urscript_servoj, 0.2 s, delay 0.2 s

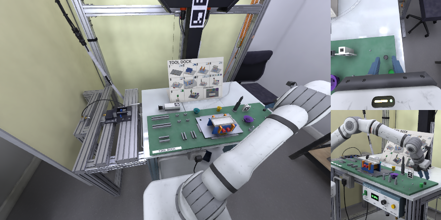R joints 67 48 61 31 63 -80, 436 -629 63, 50 1 -87, 1 -100 0, 34. Torso joints 387. Camera 5 137 562, 71 -12 -69, -16 -99 0
servoj([1.1729, 0.8294, 1.0658, 0.5426, 1.0988, -1.3967])
rq_move(176)
set_torso([0.387])

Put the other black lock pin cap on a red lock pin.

servoj([1.1688, 0.8355, 1.0707, 0.5461, 1.0871, -1.3993])
